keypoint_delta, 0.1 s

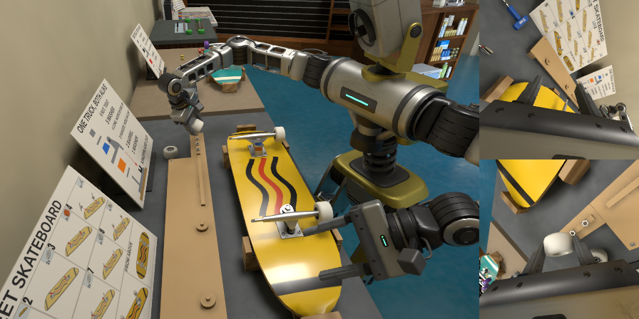R -164 517 999, 26 89 37, -35 45 -82, 52. L 131 421 344, -86 50 12, -32 -71 63, 64. Base. Camera 645, 0 56 83, 100 1 0

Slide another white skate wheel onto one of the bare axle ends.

R519477487524506467559482469 L500500500 B500500500
